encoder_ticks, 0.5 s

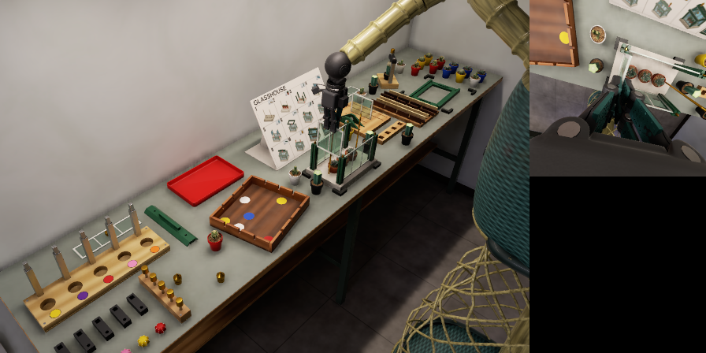R joints 119 16 51 101 -64 -58 68, 717 33 258, 0 1 -100, -2 -100 -1, 2. Torso joints 807. Base. Camera -73 1218 1134, 54 -57 -62, -73 -69 0
3402,2231,2624,3195,1321,1393,2823,2,807,0,0,2048

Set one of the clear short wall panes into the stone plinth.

3339,2208,2586,3182,1266,1455,2850,0,807,0,0,2048
